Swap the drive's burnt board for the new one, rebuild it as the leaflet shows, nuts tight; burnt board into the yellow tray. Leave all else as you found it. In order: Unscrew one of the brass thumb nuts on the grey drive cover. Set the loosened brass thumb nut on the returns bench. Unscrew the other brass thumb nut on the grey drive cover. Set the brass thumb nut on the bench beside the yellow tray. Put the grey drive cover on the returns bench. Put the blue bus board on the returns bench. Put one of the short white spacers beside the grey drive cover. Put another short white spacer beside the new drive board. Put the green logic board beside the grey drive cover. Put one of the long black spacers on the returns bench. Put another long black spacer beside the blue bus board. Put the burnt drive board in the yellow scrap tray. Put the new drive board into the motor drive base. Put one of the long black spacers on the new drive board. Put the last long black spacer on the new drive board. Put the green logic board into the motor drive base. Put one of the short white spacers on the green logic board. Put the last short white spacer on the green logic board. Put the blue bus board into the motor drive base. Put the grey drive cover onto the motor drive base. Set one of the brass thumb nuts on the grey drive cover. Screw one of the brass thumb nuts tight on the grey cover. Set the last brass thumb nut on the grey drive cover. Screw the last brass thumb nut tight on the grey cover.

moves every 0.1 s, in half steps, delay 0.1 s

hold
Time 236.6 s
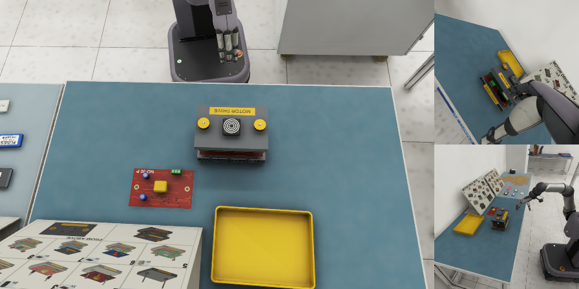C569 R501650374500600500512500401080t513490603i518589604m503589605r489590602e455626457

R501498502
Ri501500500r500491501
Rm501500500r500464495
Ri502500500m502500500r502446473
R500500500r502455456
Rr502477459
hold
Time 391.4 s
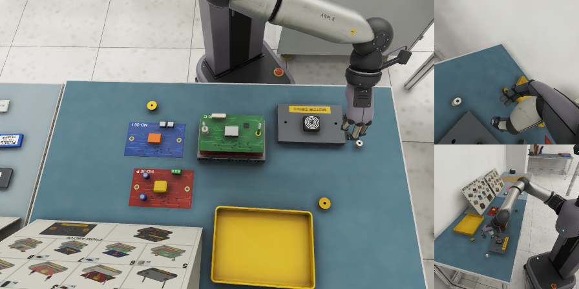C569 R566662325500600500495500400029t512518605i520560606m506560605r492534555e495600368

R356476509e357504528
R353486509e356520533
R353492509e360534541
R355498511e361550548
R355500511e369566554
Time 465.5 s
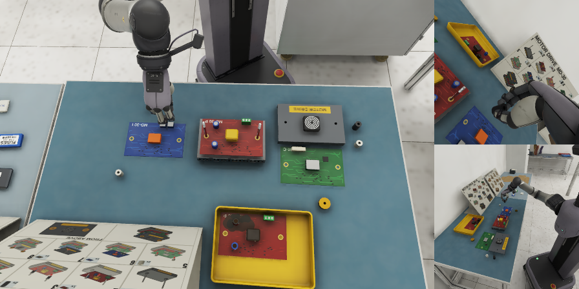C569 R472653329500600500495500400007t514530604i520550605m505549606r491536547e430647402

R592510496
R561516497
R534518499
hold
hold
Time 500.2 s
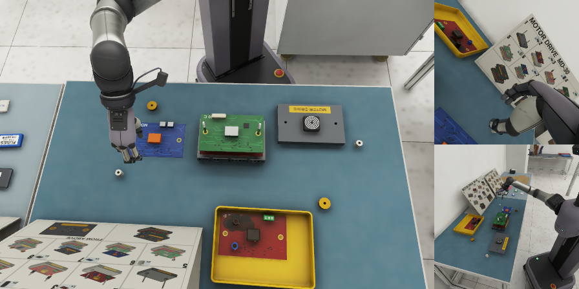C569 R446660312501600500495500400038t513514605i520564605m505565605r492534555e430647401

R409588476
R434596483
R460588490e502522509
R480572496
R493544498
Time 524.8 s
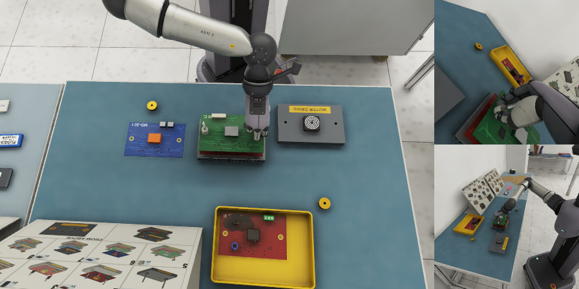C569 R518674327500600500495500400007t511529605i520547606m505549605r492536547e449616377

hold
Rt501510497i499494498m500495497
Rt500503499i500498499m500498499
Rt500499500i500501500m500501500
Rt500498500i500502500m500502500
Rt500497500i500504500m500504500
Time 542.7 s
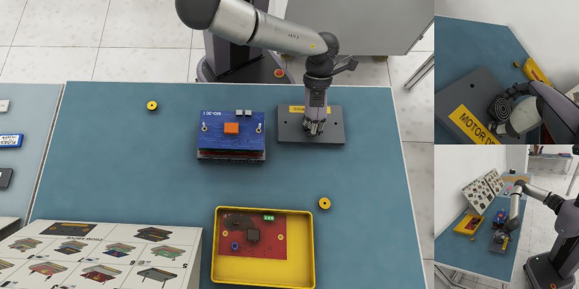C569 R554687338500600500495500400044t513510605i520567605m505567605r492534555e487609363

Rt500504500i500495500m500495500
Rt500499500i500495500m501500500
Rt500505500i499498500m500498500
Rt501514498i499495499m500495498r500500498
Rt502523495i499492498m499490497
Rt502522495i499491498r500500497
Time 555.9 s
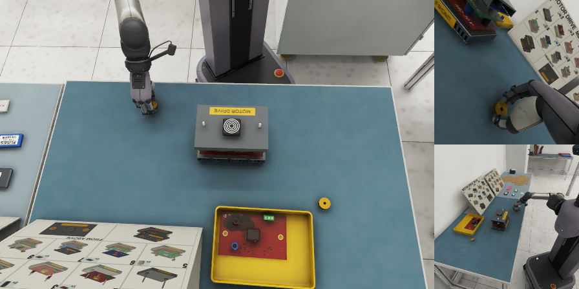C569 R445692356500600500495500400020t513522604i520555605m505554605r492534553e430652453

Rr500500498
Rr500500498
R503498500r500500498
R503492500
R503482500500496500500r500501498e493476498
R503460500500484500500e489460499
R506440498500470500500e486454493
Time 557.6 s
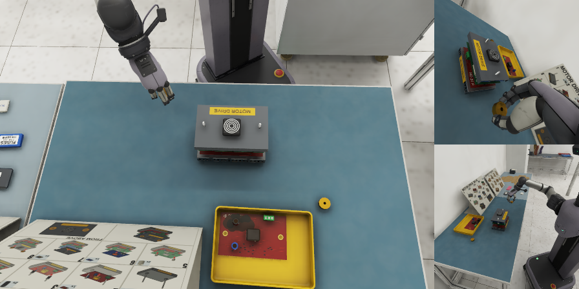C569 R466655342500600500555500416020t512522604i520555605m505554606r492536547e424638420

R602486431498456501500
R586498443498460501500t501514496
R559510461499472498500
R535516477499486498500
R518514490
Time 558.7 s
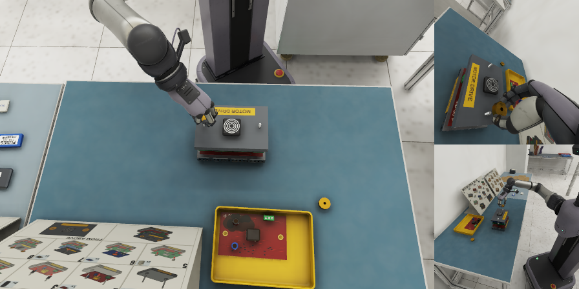C569 R485655329500600500576500435020t513522604i520555605m505554605r492536547e428634402

R502508499
R502512499
R502514499
R502514499
R503512500
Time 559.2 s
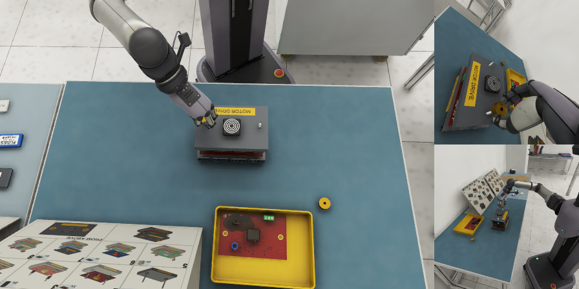C569 R484658328500600500576500435020t513522604i520555605m505554605r492536547e428634403

R501512502
R501512502
R501512502
R503510500
R503510500
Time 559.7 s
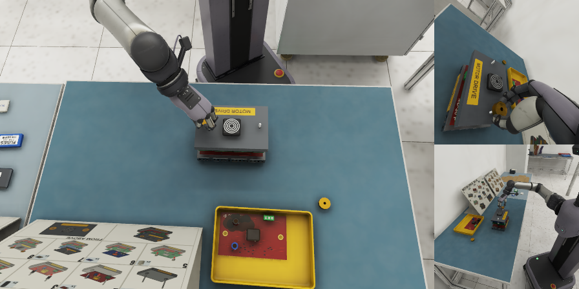C569 R485661328500600500576500435020t513522604i520555605m505554605r492536547e428634403

R500510500
R500510500
hold
R503504500
hold
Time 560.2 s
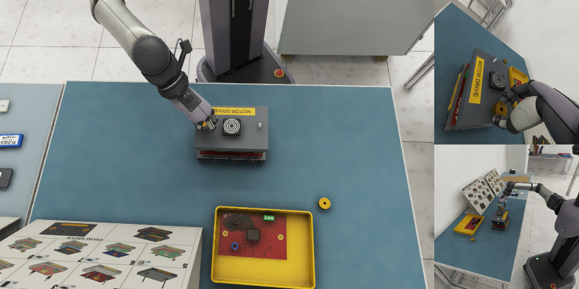C569 R484662328500600500576500435020t513522604i520555605m505554605r492536547e428634404

hold
R501498502
hold
R501498502t502514496
R501504502
R501508502
R501508502
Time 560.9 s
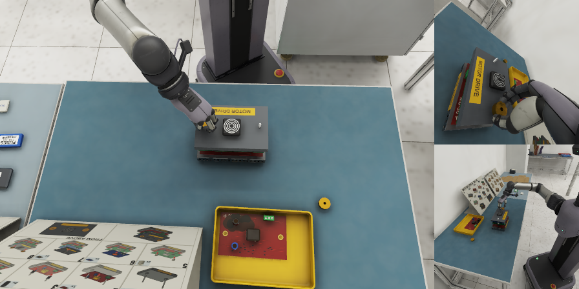C569 R485663328500600500576500435020t513522604i520555605m505554605r492536547e428634404

hold
hold
hold
R501500502500524500500
R501500502500552500500t501516496i499492498m500492497
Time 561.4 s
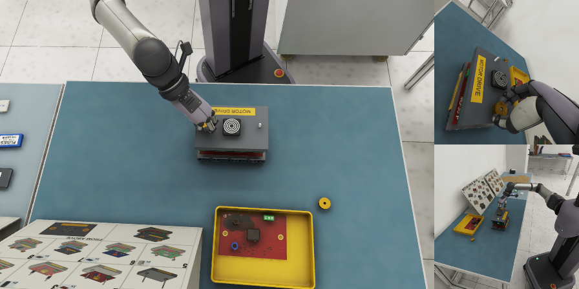C569 R484664328500600500576500435020t513522604i520555605m505554605r492536547e428634404

R501500502501584502500
R501500502501608502500
R501500502500622500500t502516495
R501500502497628500500
R503500500497630500500
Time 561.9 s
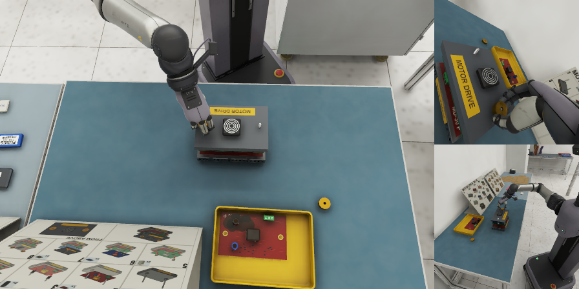C569 R484664329499600501530501405019t512522604i520555605m506554605r492536547e427634405

R503500500497632500500
R503500500498632501500
R503500500498628501500
R503500500500604503500
R503500500500578503500
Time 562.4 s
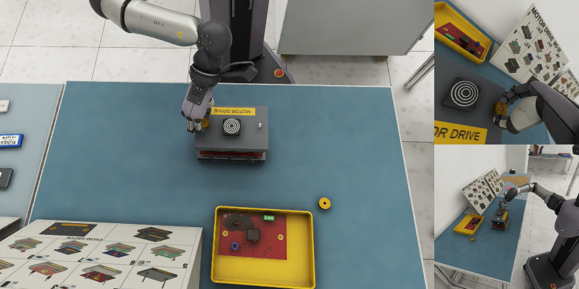C569 R484664329501600500443501418019t512522604i520554605m506554605r492536547e435631390

R503500500500558503500t504517495
R504502502501546502500
R504502502501542502500
R503502500501542502500e523468480
R503502500501558502500e531434478
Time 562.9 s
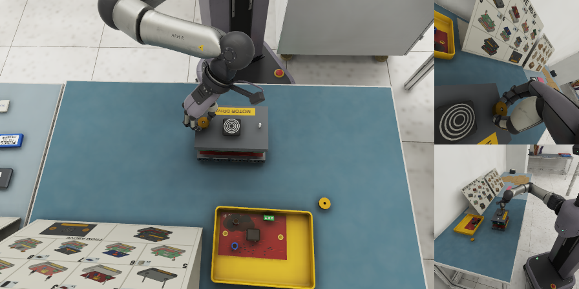C569 R484664329500600500413500451019t512522604i520554605m506554605r492536547e442629381

R503500500500580500500e546416473
R500500500500598500500t505516496i498491497m499490496e557412471
R500500500501602502500e560422474
R500500500501588502500
R500500500500556500500
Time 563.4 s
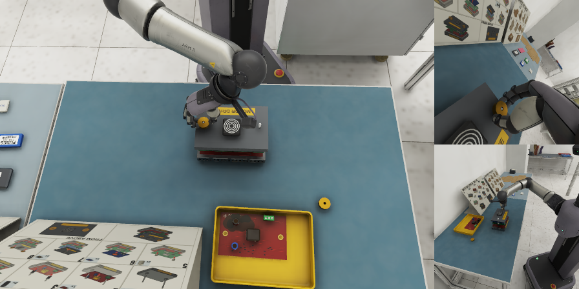C569 R484664329500600500400500508019t513522604i519555605m505553605r492536547e453612375

R502500499500528500500m500492497
hold
hold
hold
R500500500500500500500
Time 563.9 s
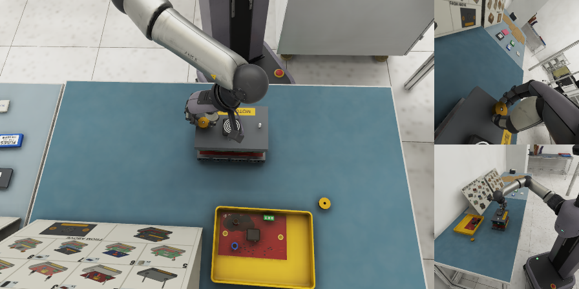C569 R484664329500600499404500526019t513522604i519555605m505553605r492536547e455611374

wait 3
R502500499502490499500t503516496i500493498m500493498
R502502499502474499500t501507498i500497499m500497499e497486508
R502502499502444499500t500499500i500501500m500501500e487472522
R502500499500414500500t500498500i499502500m500502500
R500502500501388502500t500497500i499503500m500503500
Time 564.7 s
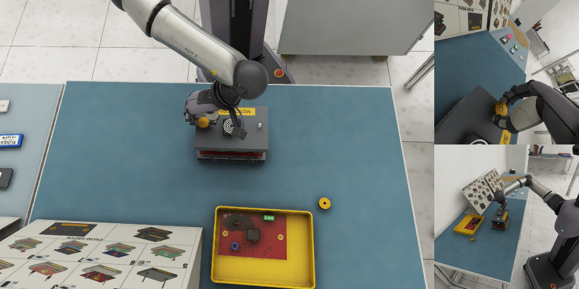C569 R484664329500600499401500514021t513521604i519555605m505554605r492536547e453609376

R501500502501372502500t500496500i500504500m500504500
R504500502501364502500t499496500i500504500m500507500r500499503e411598560
R507498502500362500500t499497500i501503500m500506500r500499504
R505498503498362501500t499499500i501502500r500500505e426676570
R504498502498362501500t500501500m500501500r500499505
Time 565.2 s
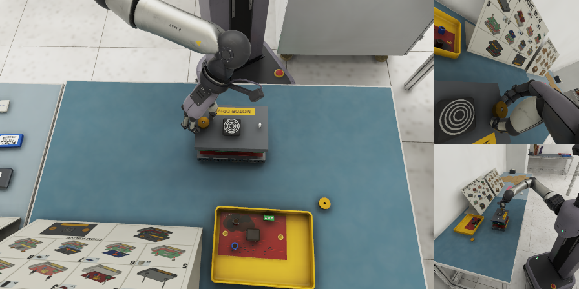C569 R484665329501600501425501434032t513516605i519560605m505561606r492535549e438621386

R497498503497362503500t500501500r500499504
R493498501497362503500r500499503
R496498501496362501500
R497498500496362501500r500500501e494536535
R500498500497360500500
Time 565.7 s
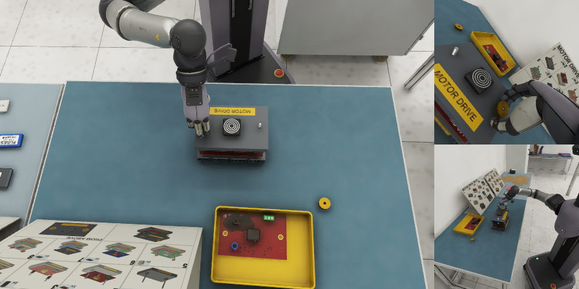C569 R485665329500600502512502401033t513516605i520561605m505562605r492534555e431649400

R500498500497360500500
R502496499499360498500
R502496499499360498500
R502496499497360497500
R500496500497360497500
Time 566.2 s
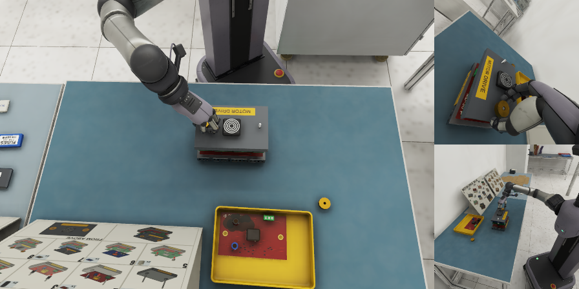C569 R484665329499600501589502455033t513516605i520561605m505562605r492534555e431645398

R503496500499362496500
R503496500500364497500
R503496500500374497500
R504496499500390497500
R504496499500424497500
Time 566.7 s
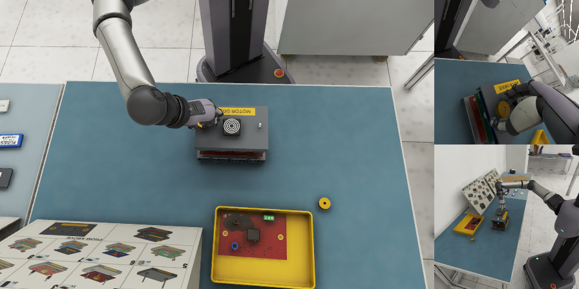C569 R484665329499600500584501554033t513516605i520561605m505562605r492534555e443619381

hold
hold
hold
hold
hold
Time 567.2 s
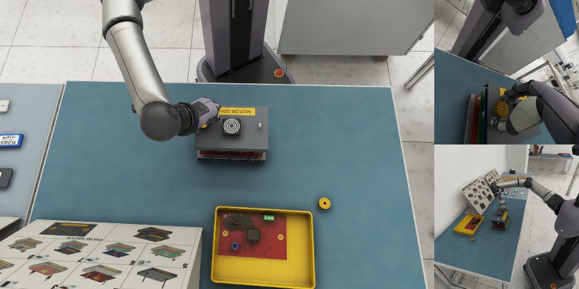C569 R484665329500600500568499574033t513516605i520561605m505562605r492534555e447616378

Rt500505500i500496500m500495500
R501498502498500501500
Rt500505500i500496500m500494500
Rt500504500i500496500m500494500
Rt500504500i500496500m500499499
Rt500501500i500501500m500498499
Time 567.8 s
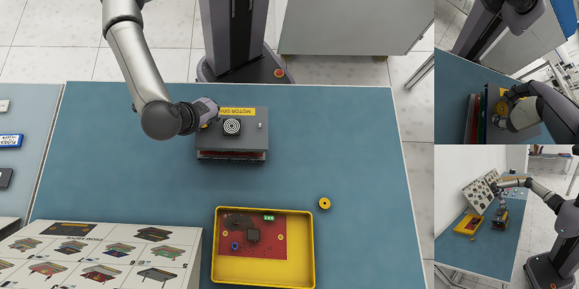C569 R484664329500600500568500574023t513521605i520557605m505557606r492534555e447616378

R500500500t500507498i499498499m500496498
Rt501512496i499495498m500492497r500500497
R501500502500506500500t501511497
R501498502500516500500i500494499
R501498502500538500500t501510497r500500498
R501498502500570500500t501511497i499494499r500500498
R498498501500598500500r500500498
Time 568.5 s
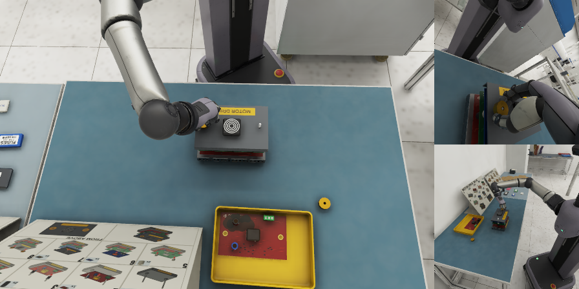C569 R484665328500600500573500568020t513523604i520557605m505556605r492534552e446617380

R500498503499620498500t502512497m500492498r500500498
R501500502499630498500t503514496i499492498r500500498e437628577
R503500500499636498500m499490497r500500498
R500498500499640498500t504515496r500501498
R500498500499642498500e482596564
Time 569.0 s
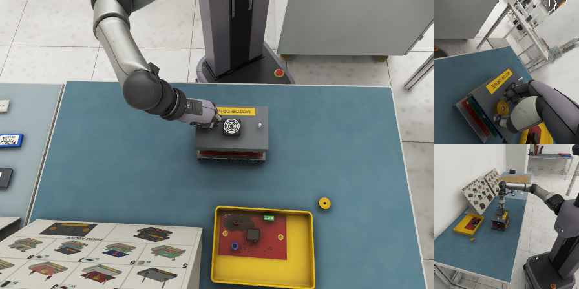C569 R484665329499600500600501496020t512523604i520556605m505556605r492534549e433636393

R500498500497642497500m500492497
R500498500497642497500
R501498502499642498500m500493497r499501499
R501498502497640500500
R503498500497640500500
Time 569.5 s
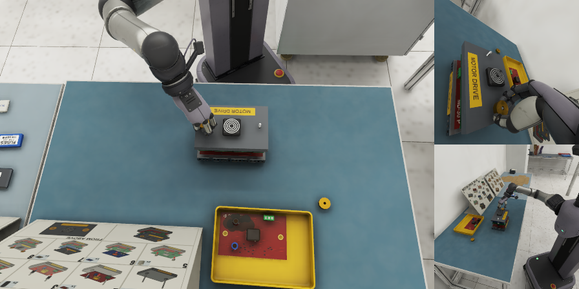C569 R484665329499600501552502414019t513524604i520556605m505555605r492535548e430649402

R503498500497640500500
R502498499497640500500
R502498499496640501500
R502498499497640503500
R502498499497642503500
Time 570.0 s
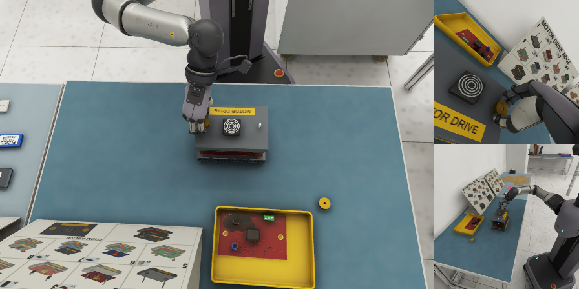C569 R484665329501600501458502409019t513524604i520556605m504555605r491536547e433635393

R502500499500642503500e581386423
R502500499500640503500e592384435
R502498499500634503500e595386451
R500498500500624503500e596392466
R499498498500598503500t504516495i498492498m501494498e578420479
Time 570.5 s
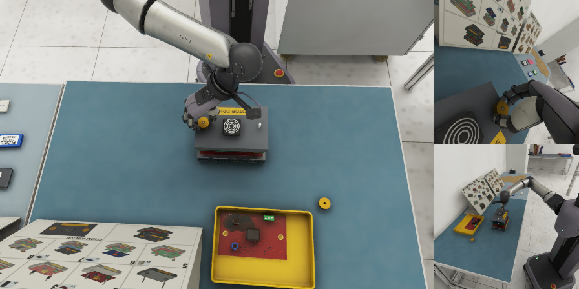C569 R485665329501600500401501483019t512523604i520556605m504554605r491536547e449612378

R499498498498560501500
R499498498
hold
hold
hold
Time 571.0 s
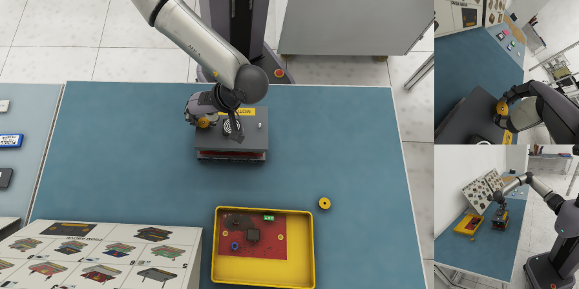C569 R485665329500600499403500526019t512523604i520555605m505555605r491536547e458603376

R501498502500500500500
hold
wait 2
R501498502500500500500t506517495i499493498
hold
hold
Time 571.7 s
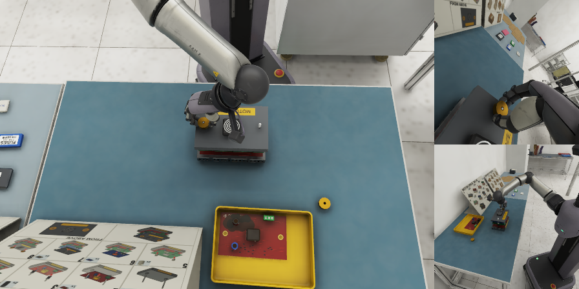C569 R485665329499600499403500526019t513523604i520556605m505555605r491536547e459602376

hold
R500498500500498500500t504516495m499495499
R499498498502490499500t502508498i499497499m500498499
R499498498502476499500t500499500i500501500m501500500e494492508
R499498498502446499500t500498500i500502500m501502500
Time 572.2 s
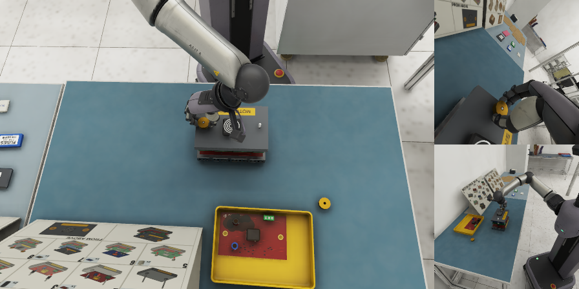C569 R484665329499600499402499521021t513522604i520556605m505555605r491536547e458602376

R499500498502416499500t500497500i500503500m500503500
R502500499502388499500t500497500i500504500m500504500e432522544
R501500502500376500500t500497500m500505500r500499502
R503498503500384500500t499497500r500499504
R505498503500396500500i500502500m500503500r500500505e416602544
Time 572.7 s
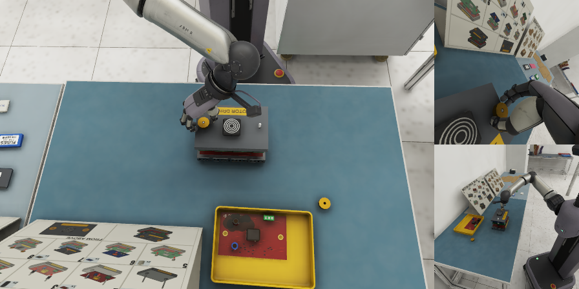C569 R484665328501600500408500460031t513517605i520560605m506560605r491535548e449604383

R507498502500408500500t499500500r501499505
R508500501498406501500r501499504
R506500500498396501500r500499503e460708546
R501500502498384501500r500499502e473668561
R494500502498374501500e477608571
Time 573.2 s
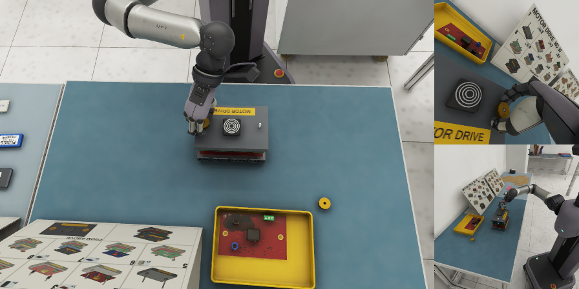C569 R486665328501600501458501409033t512516605i520562605m506562605r492534554e434635391

R489498502497368503500r500500501
R490496501497364503500
R494496500496362501500
R499496498497362500500e495494507
R502498499497362500500
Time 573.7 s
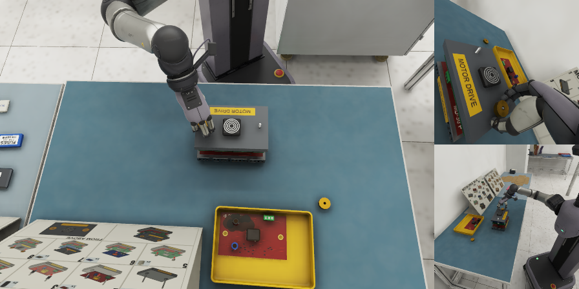C569 R484665329499600501556502417033t512516605i520562605m506562605r491534555e431651402

R502496499497360497500
R503498500499360498500
R503496500497360497500
R503496500497360497500
R502496499500362497500
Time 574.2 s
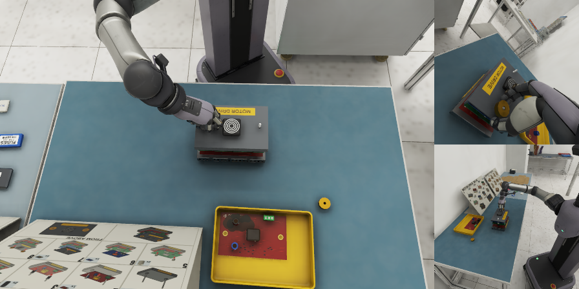C569 R484665329499600500600501501033t512516605i520562605m506562605r491534555e433635392

R502494499500366497500
R504494499500378497500
R506496500500402497500
R506498500500440497500
hold
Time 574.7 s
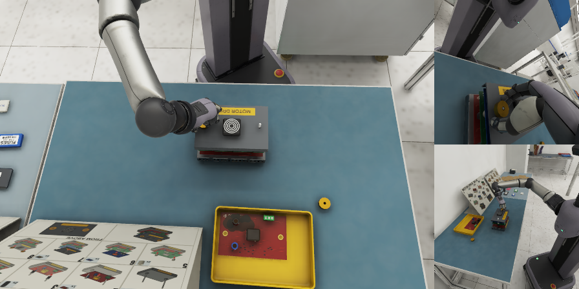C569 R484665328500600500571500571033t512516605i520562605m506562605r491534555e446617379

R501498502500490500500
hold
hold
Rt500504500i500498500m500497500
Rt500505500i500496500m500495500
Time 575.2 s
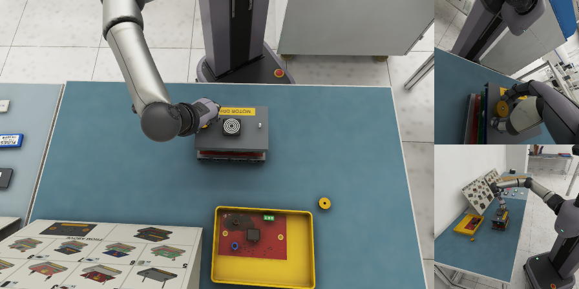C569 R484665328500600500568500574033t512516605i520562605m506562605r491534555e447616378

Rt500505500
Rt500505500i500496500m500495500
Rt500505500i500496500m500495500
Rt500500499i500496500m499500500
Rt500503499i500499500m500498499
Rt501510497i500497499m500495498r500500498
Rt501516496i499495498m500492497
Rt501512497m500493498r500500497
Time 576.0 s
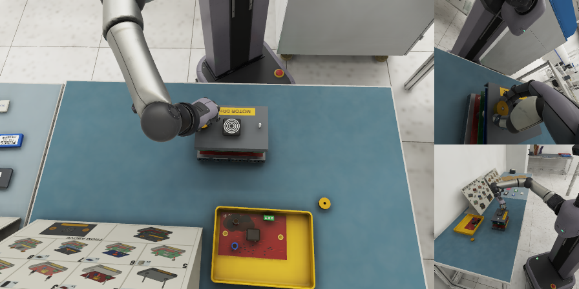C569 R484665328500600500568500574021t513523604i520557605m506557605r491534554e447616378

Ri499495499
R501498502500508500500t501511497m499493497r500500498
R501498502498522501500t501512497r500500498
R501498502498552501500m499492497r500500498
R501498502498582501500i499494499r500500498
R501498502499608498500t501513497r500500498
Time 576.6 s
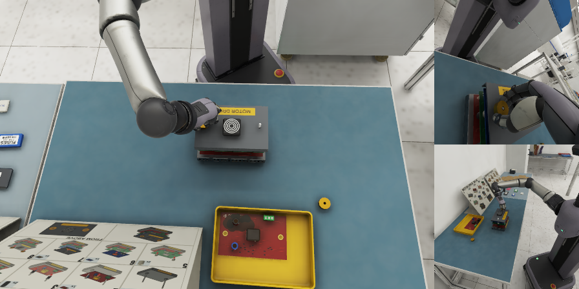C569 R484665329499600500579501561020t513524604i520557605m505557605r491534551e445618380

R501500502499624498500t501513496i499494498r500501498
R503500500500634497500t501515496i499493498m500490497r500501498e444636579
R503500500500640497500t501515495
R502498499499642498500m500491497r500501499
R500498500499642498500r500501499
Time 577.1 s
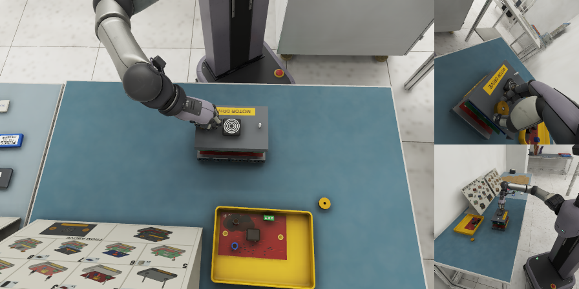C569 R484665329499600501595501469020t512523604i520556605m505556605r491535548e432643397

R500498500499640498500
R500498500499640498500e494530529
R502498499497640500500
R502498499496640498500
R502498499496640498500
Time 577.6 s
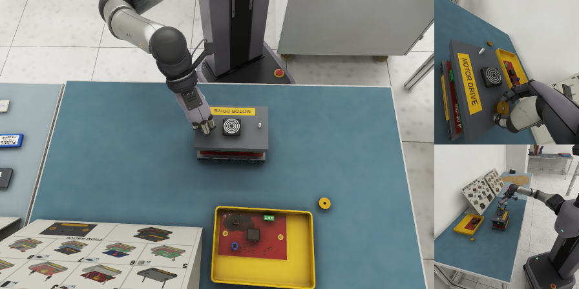C569 R484665329499600501527502404020t513524604i520556605m505556605r491536547e430648402

R502498499496640498500
R500498497497642500500
R500498500497642500500
R499498498498642501500
R499498498498640501500e573382422
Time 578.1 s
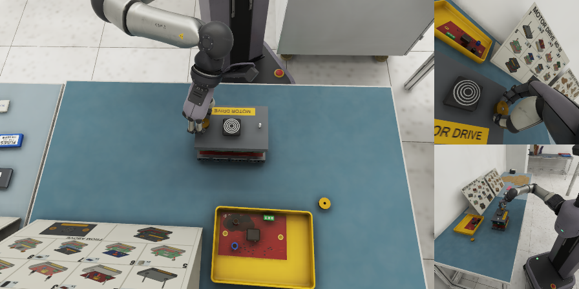C569 R485665329501600501442501418020t513523604i520556605m505556605r491536547e434633391

R500500500497640503500e586380432
R500500500497638503500e597380444
R498498501498630501500e598388459
R498498501498616501500e591406473
R498498501498582501500
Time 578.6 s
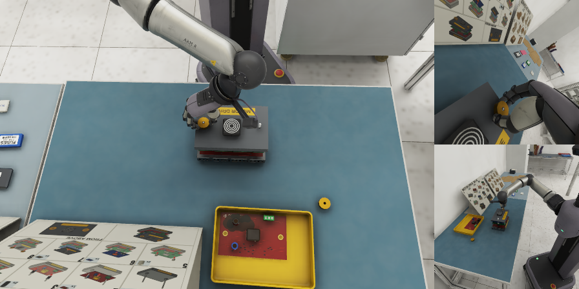C569 R485665329500600501400500507020t512523604i520555605m505556605r491536547e455605377

hold
hold
hold
R501498502
hold
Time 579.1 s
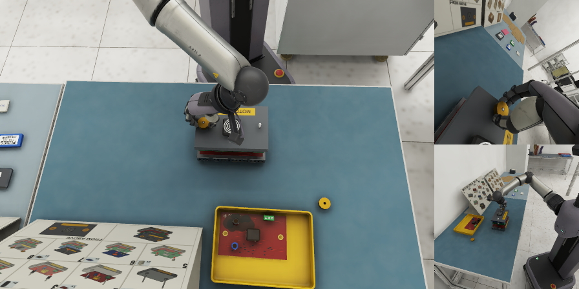C569 R484665328499600500404499527020t512523604i519555605m505556605r491536547e459602376

hold
R501498502499488498500t501510498i500497500m500496499e500488506
R501498502499474498500t500501500i500499500m500499500
R500498503499444498500t500499500i500501500m500501500
R498500501500414500500t500498500i500503500m500503500
R500500503500388500500t499497500i500504500m500504500e431520545
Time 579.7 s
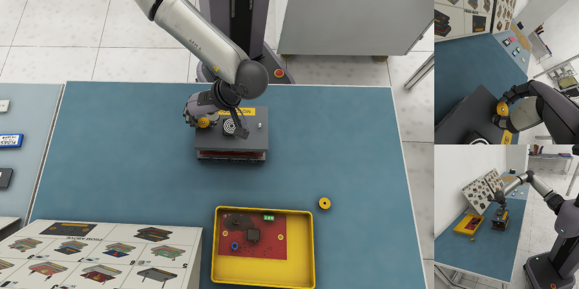C569 R484665328500600499400500509023t513520605i520556605m505556605r491536547e458600377

R503498503500376500500t499497500i500504500m500504500
R503498503500384500500m500503500e410560552
R504498502500400500500t499499499e412600543
R507500502500414500500
R508500501498416501500
